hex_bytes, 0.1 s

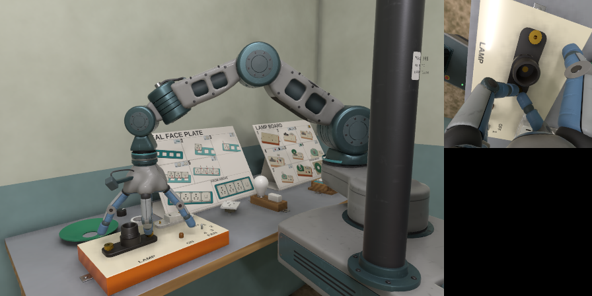R -186 303 711, -1 100 0, -20 -1 98, 2, tips 0 -11 153, 106 0 150, 0 10 154, -104 0 153. Base. Camera 374, 0 15 99, 100 2 0

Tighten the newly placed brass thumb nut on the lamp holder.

8028047FE7FA810825FFF80080C8007DE80080F8007FF7F4828800816800800800
